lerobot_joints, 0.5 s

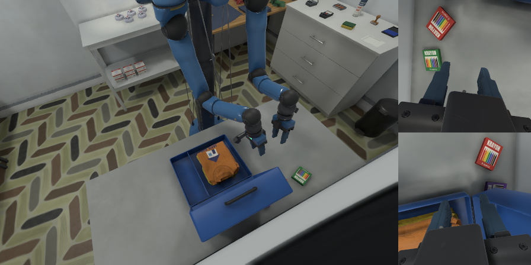R joints -14 21 96 5 -99 -76, 595 -66 1008, 29 16 -95, 96 0 29, 47. L joints -15 21 96 4 -98 -74, 594 63 1008, 29 -15 -94, -96 -1 -29, 46. Torso joints 769. Base. Camera 867 -467 1823, -52 20 -83, 46 89 -8
{"right_j1.pos": -14.0, "right_j2.pos": 21.0, "right_j3.pos": 96.2, "right_j4.pos": 4.9, "right_j5.pos": -98.7, "right_j6.pos": -76.1, "right_grip.pos": 50, "left_j1.pos": -15.1, "left_j2.pos": 21.2, "left_j3.pos": 96.0, "left_j4.pos": 4.0, "left_j5.pos": -98.4, "left_j6.pos": -74.3, "left_grip.pos": 49, "t1.pos": 768.7, "forward.pos": 0.0, "left.pos": 0.0, "turn_left.pos": 0.0}

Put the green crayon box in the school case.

{"right_j1.pos": -13.6, "right_j2.pos": 20.9, "right_j3.pos": 96.3, "right_j4.pos": 5.1, "right_j5.pos": -98.7, "right_j6.pos": -76.4, "right_grip.pos": 50, "left_j1.pos": -15.5, "left_j2.pos": 21.3, "left_j3.pos": 95.8, "left_j4.pos": 3.7, "left_j5.pos": -98.4, "left_j6.pos": -74.0, "left_grip.pos": 49, "t1.pos": 768.7, "forward.pos": 2.1, "left.pos": 64.1, "turn_left.pos": 0.3}
